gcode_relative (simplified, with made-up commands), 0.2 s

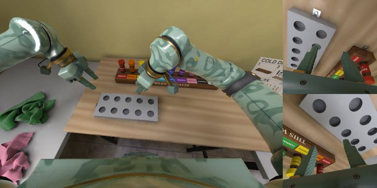R 419 -8 128, 21 28 -94, -82 58 -1, 54. L 446 214 128, 4 -34 -94, 100 8 1, 49. Base. Head 0 56. Camera 162 0 451, 56 0 -83, 0 -100 0

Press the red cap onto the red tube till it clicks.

T1 G91 G1 X-21.8 Y-5.7 Z-2.3
